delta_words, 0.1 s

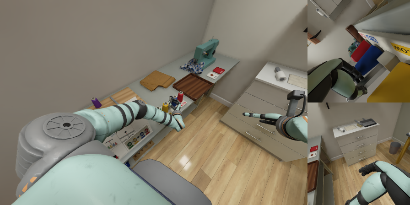R 384 345 218, -26 67 69, 93 36 0, 81, tips 13 -10 103, 18 89 104, 3 90 105. L 118 576 512, -56 1 83, -83 3 -56, 10, tips 9 -26 104, 17 -49 106, 4 -49 106. Base. Head 32 47. Camera 684, -2 75 66, 100 2 0

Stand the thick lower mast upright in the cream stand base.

R away 1 L up 1 away 1 tipaway 0 open 2t501500500i500498500m500498500 B500500500
